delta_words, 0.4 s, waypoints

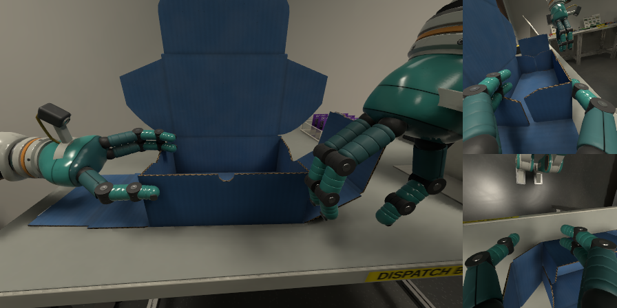R 139 136 154, -28 96 -7, -96 -28 -6, 65, tips 0 -42 145, 12 40 145, -12 40 145. L -113 130 245, 99 9 6, 4 25 -97, 93, tips 0 56 147, 12 -54 148, -12 -54 148. Base. Head 0 25. Camera 1064, 0 42 91, 100 0 0

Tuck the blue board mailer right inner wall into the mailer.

R right 82 down 5 away 13 tipaway 5 cw 1 tipleft 17 open 4t500497499i500502499m500502499 L left 2 down 9 away 2 tipnear 2 close 6t500497499i500503499m500503499 B500500500 E500500
